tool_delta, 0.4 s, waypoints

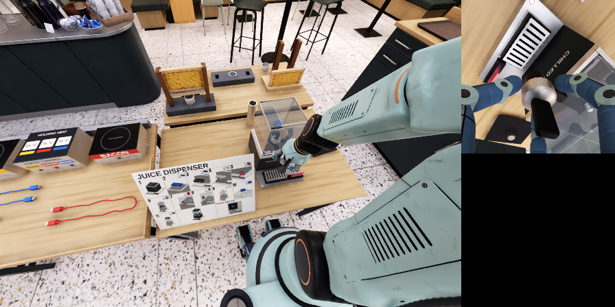R 220 550 296, -4 98 21, -31 -21 93, 41, tips 0 -28 146, 25 14 146, -25 15 146. Base. Camera 739, 0 86 51, 100 0 0

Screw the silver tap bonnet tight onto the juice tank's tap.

R500500500500500500478t500511497i486492496m513492496
